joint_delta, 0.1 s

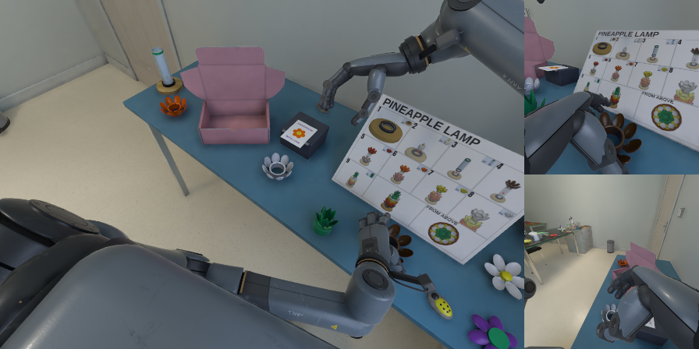R joints 78 40 -58 79 126 -74 -11, 542 48 302, -55 17 -82, 29 96 1, 55, tips 16 11 124, 27 82 125, 6 83 125, -16 82 121. L joints 13 4 -74 87 -45 -69 134, 439 -177 40, 42 -55 -72, -85 -51 -11, 96, tips 17 21 117, 30 -115 119, 6 -116 120, -19 -115 116. Torso joints 650. Base. Head 25 55. Camera 116 30 634, 52 24 -82, 42 -91 0

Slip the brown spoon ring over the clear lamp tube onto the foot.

R500500500500500500500499t500499500i500501499m500500500r500499500 L506496499489503502506500t500500500i500499500m500499500r500500500
